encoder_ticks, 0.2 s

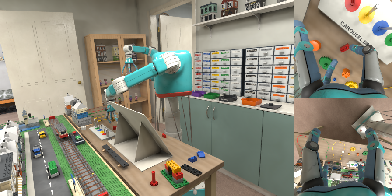R joints 75 101 -55 122 113 -96 -48, 333 -397 1153, 0 1 -100, 0 100 1, 126, tips 0 -73 123, 72 0 123, 0 72 123, -72 0 123. L joints 70 13 -82 66 -105 85 93, 447 53 824, -8 17 -98, 90 44 0, 46, tips 0 30 123, 96 0 109, 0 -30 123, -93 0 111. Torso joints 502. Base. Camera 171 1348 1269, 1 -98 -22, -100 0 -8
2903,3196,1421,3441,3332,961,1506,126,0,-73,123,72,0,123,0,72,123,-72,0,123,2850,2199,1118,2796,853,3017,3109,46,0,30,123,96,0,109,0,-30,123,-93,0,111,502,0,0,2048

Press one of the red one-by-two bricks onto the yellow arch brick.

2903,3196,1421,3441,3332,961,1506,126,0,-73,123,72,0,123,0,72,123,-72,0,123,2828,2176,1102,2755,837,2989,3095,47,0,30,123,96,0,109,0,-30,123,-97,0,108,502,0,0,2048
